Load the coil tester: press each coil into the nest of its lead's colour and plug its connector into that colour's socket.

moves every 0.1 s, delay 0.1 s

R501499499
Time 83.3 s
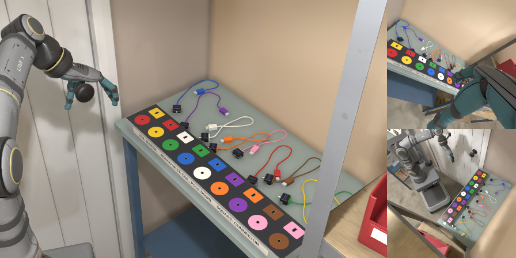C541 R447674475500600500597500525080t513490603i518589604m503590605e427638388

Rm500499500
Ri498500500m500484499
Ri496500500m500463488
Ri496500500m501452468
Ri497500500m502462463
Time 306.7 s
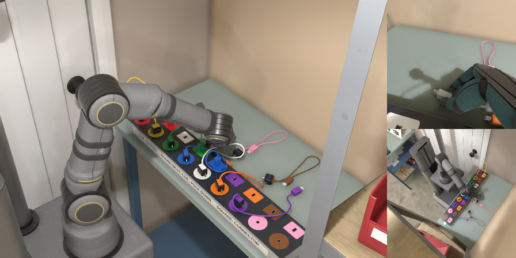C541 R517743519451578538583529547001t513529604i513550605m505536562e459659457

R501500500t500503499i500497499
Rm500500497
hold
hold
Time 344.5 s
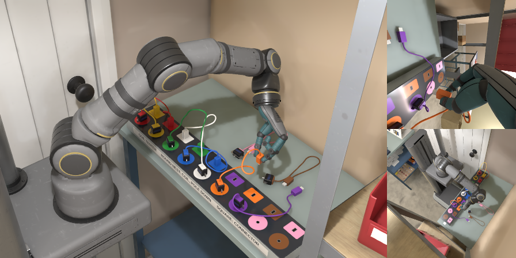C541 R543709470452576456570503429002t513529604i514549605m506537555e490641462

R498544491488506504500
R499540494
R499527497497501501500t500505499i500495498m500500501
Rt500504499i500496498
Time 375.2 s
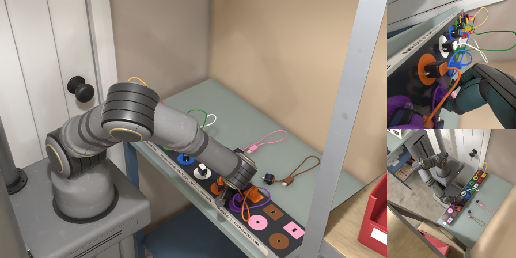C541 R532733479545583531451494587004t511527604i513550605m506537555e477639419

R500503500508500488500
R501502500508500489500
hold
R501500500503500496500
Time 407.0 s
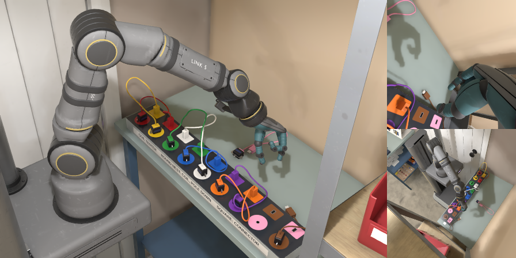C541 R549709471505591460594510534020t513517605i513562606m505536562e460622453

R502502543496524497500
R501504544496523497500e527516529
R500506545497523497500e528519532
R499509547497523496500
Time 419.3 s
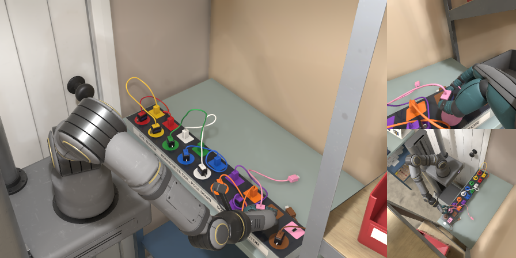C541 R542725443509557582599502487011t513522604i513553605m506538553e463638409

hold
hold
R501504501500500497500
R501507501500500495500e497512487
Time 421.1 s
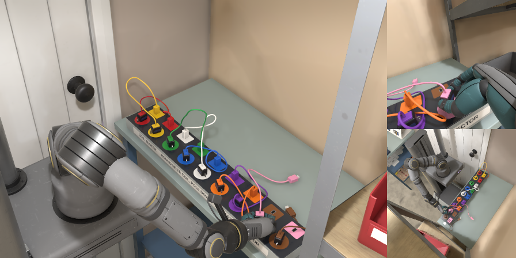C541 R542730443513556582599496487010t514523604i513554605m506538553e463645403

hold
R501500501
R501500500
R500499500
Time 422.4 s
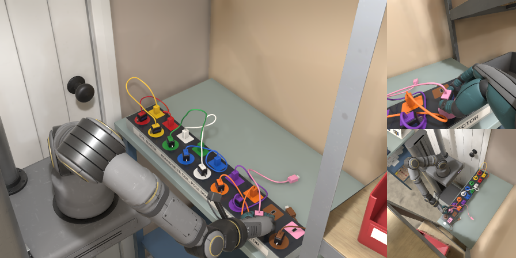C541 R542729443512556582599497487010t513523604i513554605m506538553e463644404

hold
R500502501
R501502501
R501502501
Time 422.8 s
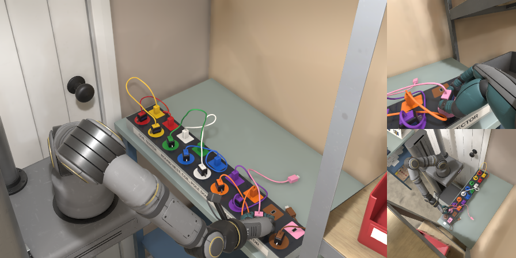C541 R542730443512556582599497487010t513523604i513554605m506538553e463644403

R501502500
R500502500
R500502500
R500502501
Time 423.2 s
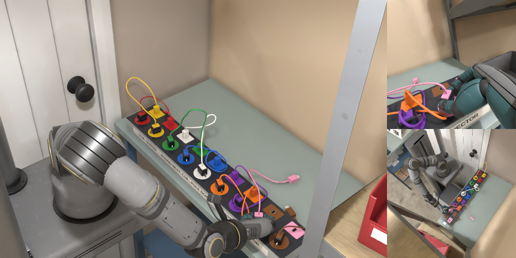C541 R542731443512556582599497487010t513523604i513554605m506538553e463645403

hold
R501502501500500501500
hold
R500502500
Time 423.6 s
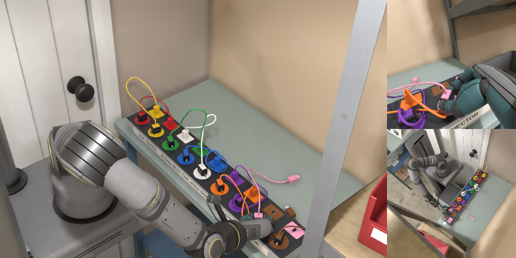C541 R542731443512556582599497487010t513523604i513554605m506538553e463645403

R500502501500501501500
R500503501500501502500
hold
hold
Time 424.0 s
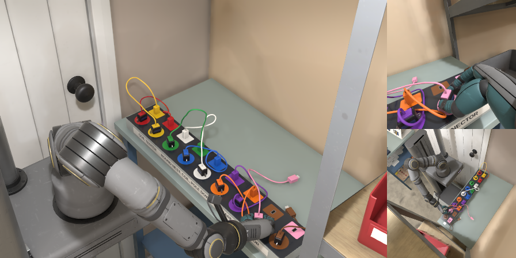C541 R542731443512556582599498487010t514523604i513554605m506538553e464645403

R501502501499500501500
R501501501
hold
R501500501500500500500
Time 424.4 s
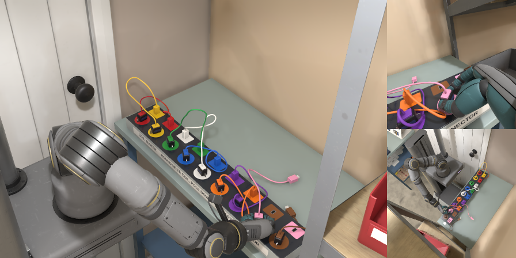C541 R542731443512557582599499486010t514523604i513554605m506538553e464645403

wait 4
R500501501
R500503501
R500504501
R500506501
R500507502
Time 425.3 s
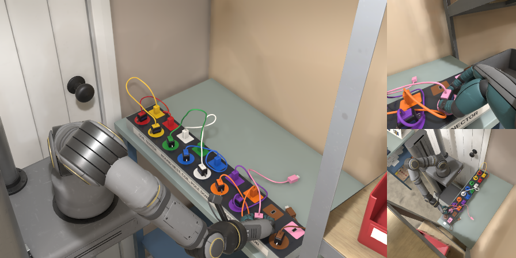C541 R542731443512556582599499486010t514523604i513554605m506538553e464645403

R500508502
R500508502
R500508502499500501500
hold
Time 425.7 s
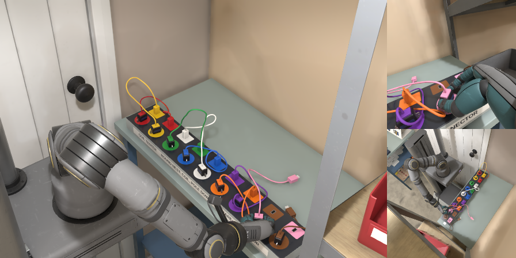C541 R542732443512556582599498486010t515523604i514554605m506538553e464646403

hold
R500506502500500501500t500524491i503474489
R500504501500500500500t500511497i501489496
R500502501t499500500i499500500
R501500502t499499500i499501500
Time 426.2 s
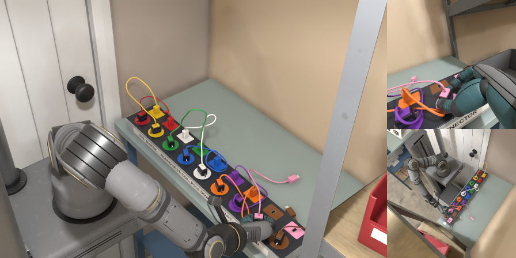C541 R542732443512556582599498487011t517523604i515555605m506538553e464646402

R501500501t499498500i499501500
R501500501t500498500i500502500
Rt499496500i499505500
Rt498495500i499507500m500499504
Rt497495500i499507500m500499506
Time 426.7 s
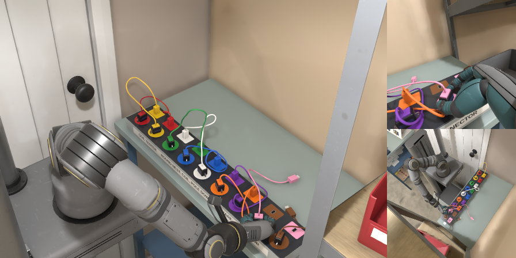C541 R542732443512556582599498487015t516520604i514557605m506538553e464646403

Rt497498500i498506499m500499507
R500495497i499502500m500500505
R499485492i500499500m500500504
R502473489497499501500
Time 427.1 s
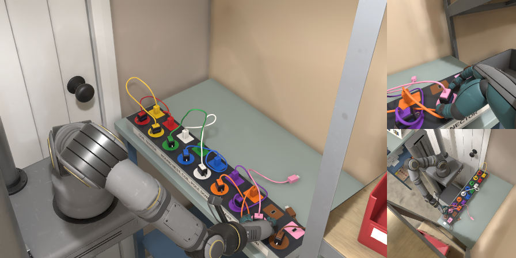C541 R542732443512556582599498486022t513516604i513564605m506536560e464645403

R507463492492498502500i500498500
R514462500486497503500
R519469510481496504500
R523479518479495504500
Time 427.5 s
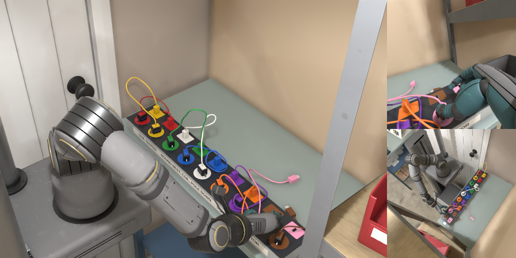C541 R543722440510562577599499488021t513516604i513562605m506536562e462636411

R526487522478495504500
R527492524477495504500
R527497525477495504500
R527501525477495504500
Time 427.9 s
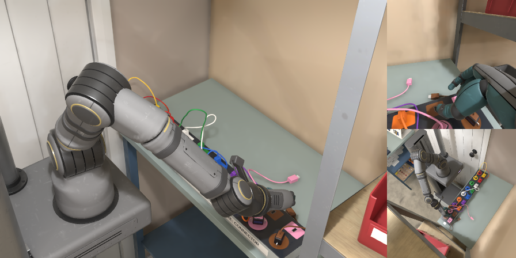C541 R551717446502580560600502494020t513516604i513562605m506536562e465629424

R527505525477495504500
R526510524477495504500
R523515523477495504500
R519522521477495504500
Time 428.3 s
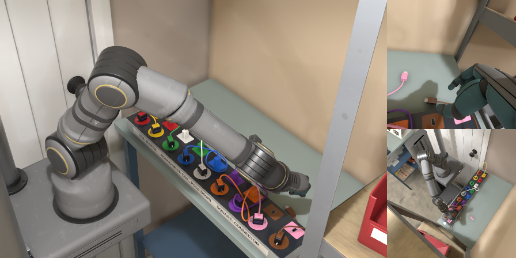C541 R559719453494593537600506499020t513516604i513562605m506536562e472629435

R515528518477495504500
R511532514480496503500
R507534510486497502500
R504529506492498501500
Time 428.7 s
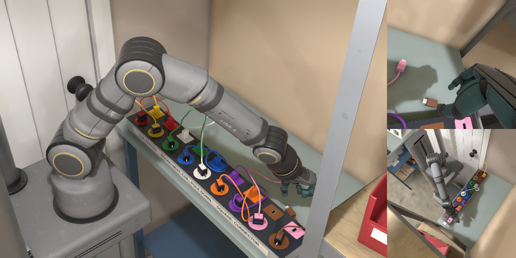C541 R565728458488599512599511503020t513516604i513562605m506536562e481632448

R502518502496499500500
hold
hold
hold
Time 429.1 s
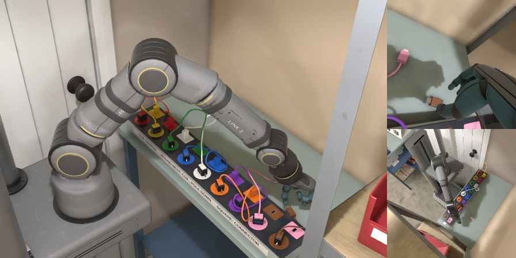C541 R566735459488599505599512503020t513516604i513562605m506536562e485635452

hold
R498503500499498500500t500504500i500495500
R497507499498496500500
R497512498497493500500
R497515498496491500500i500497500
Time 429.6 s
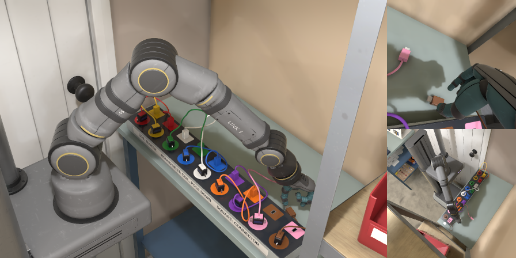C541 R565736459488599504599512505017t513518604i513559605m506536562e485635451

R498516499496492499500t501511498i502488497m500500499
R499514500t499500500i500499500m499500500
R500511501t500510498i501491497m500500499
R500507500t499497501i499506501m500500501
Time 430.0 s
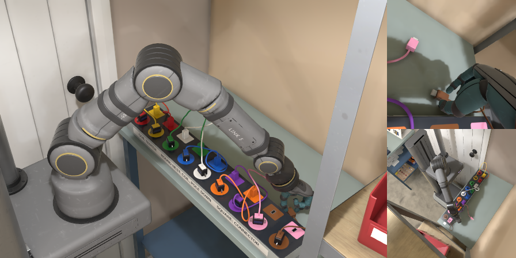C541 R564741458488599499598512513006t513525603i514551604m506536562e488637450

R500504500i499505501
Rt500495501i499507502
Rt500497501
hold
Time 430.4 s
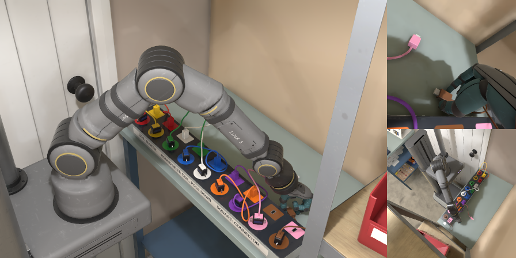C541 R564743458488599498598512513011t512522604i513555605m506536563e488638450

hold
Rt500507500i500496501
Ri500496500
Rt500507500i500495500
R500501500500500501500t500506500i501493500
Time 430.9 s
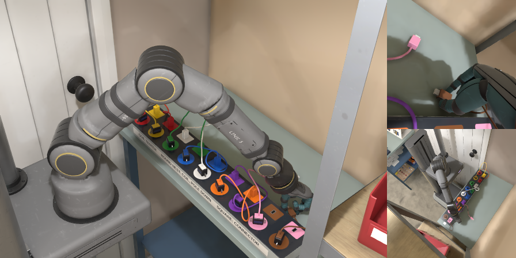C541 R564743458489599498598511513006t512526605i513553606m506536563e488638450

Rt501503499i501496499
Rt501507497i501492497m500500498
Rt501511496i502488495m500500497
Ri502489496
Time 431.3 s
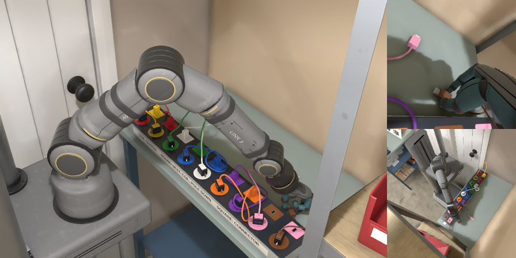C541 R564743458488599498598512513004t513527605i513551605m506536562e488638450

Rm500500497
Rm500500497
hold
hold
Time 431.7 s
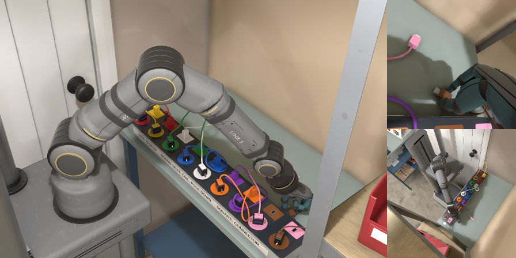C541 R564743458488599498598512513004t513527604i514551605m506536558e488638450

R501501502501500500500t501509497i501491497m500500497
R503502505503500499500t501508498i501492498
R505502508505500498500t500507498i500493498
R507503511508500496500i501494498m500501498
R508503514512501496500t500507498
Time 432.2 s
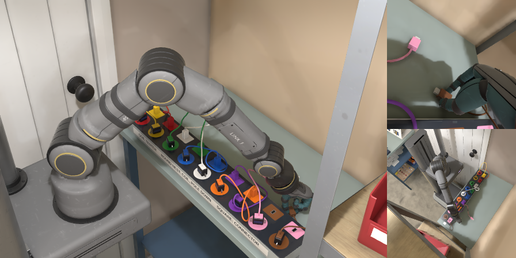C541 R565743459489599501598511514004t513526605i513550605m506537555e489639448

R509503515516501496500i501496499
R510503515520501498500
R510503514523501499500m500500501
R510503512524500500500
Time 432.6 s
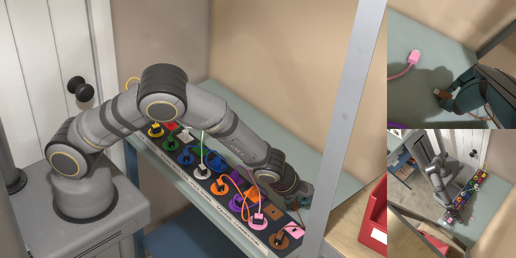C541 R568743464493598516599505514005t512525605i514549605m506538554e490642438

R509504510525500500500
R507504507525500501500
R506504505524501502500t502507499i500496499
R505505504523501502500
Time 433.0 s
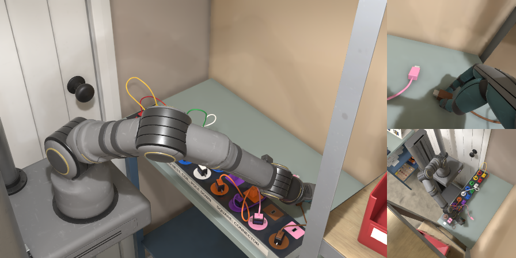C541 R570743468492591542599502514005t512526604i514550605m506538555e491653421

R504505503522500502500
R503505502519500502500
R502504501515500502500
R501503501510500501500
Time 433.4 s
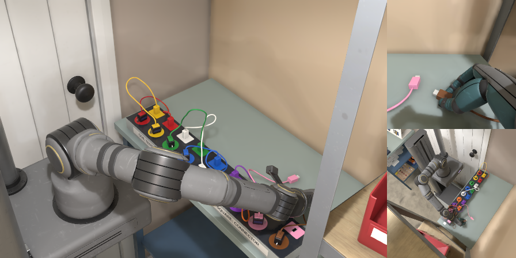C541 R571743469490577563599501514005t514526605i513550605m506538555e490665410

hold
hold
hold
Rt498507498m500500501
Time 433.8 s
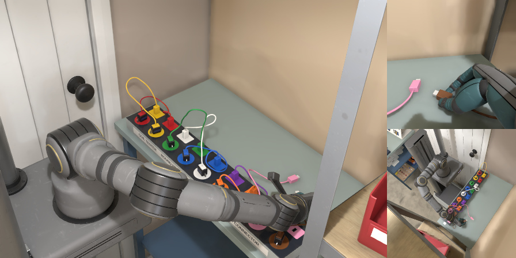C541 R571743469490572569599500514005t514526605i513550605m506538555e489670407

hold
R500498502t499511497i501493498
R500492502499500500500t499516494i502488495m500500499
R500483501496499498500t500517494i502487495
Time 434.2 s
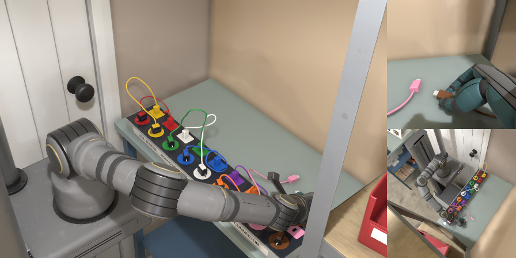C541 R571743469490572569599500514004t513527605i513550605m506537556e489670407

R499475501491497496500t501514496i502487496m500500498
R498473500485496494500t501513496
R498475501482495492500i502486495
R497477500480494491500t501514495m500500499
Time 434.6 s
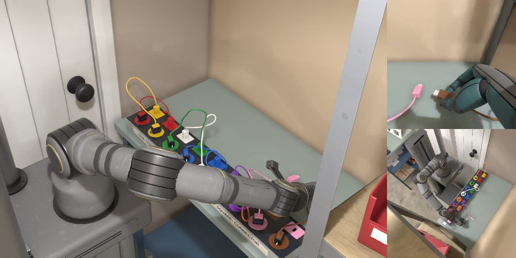C541 R571736469491579560598497517003t512528604i513551606m506538554e488662409

R497479500480494491500i503485494
R496480499479494491500t502515495
R495481499479494491500
R494482498479494491500
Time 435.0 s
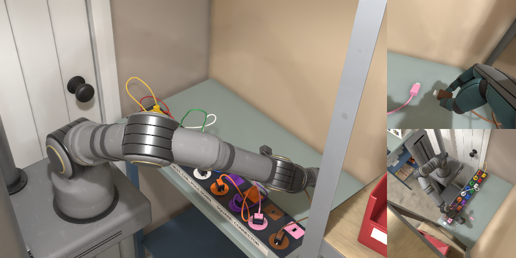C541 R570730468497592540596492525003t512528604i514550605m506538553e485649416

R493482498479494492500
R493483496479494492500
R492484495479494491500
R491486494479494491500
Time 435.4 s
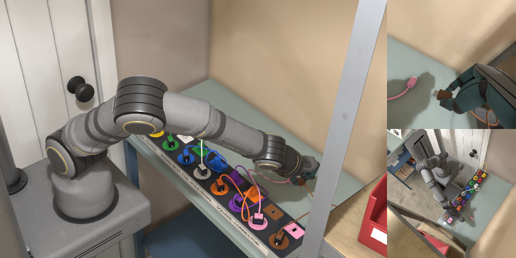C541 R568724466505598517593490534003t512528604i514550605m506538553e481638426

R489488493479494491500
R488490493479494491500
R487492492479494491500
R486494491479494491500
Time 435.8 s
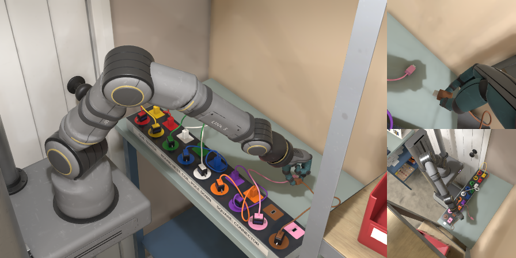C541 R565720463515599494590489543003t512528604i514550605m506538553e475630436

R486496490479494491500
R486498490479494491500
R486499490479494491500
R486501490480494491500t503516495
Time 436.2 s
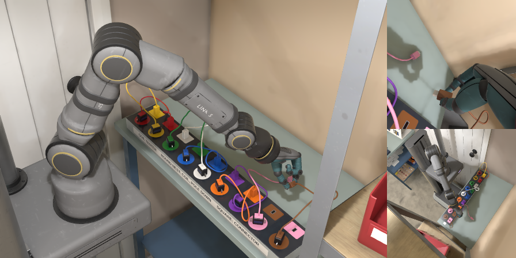C541 R560719459526592472585491552003t512528604i514550605m506538553e470625448

R485503490480495491500
R485507489480495491500
R484512488480495492500
R485516489483496493500
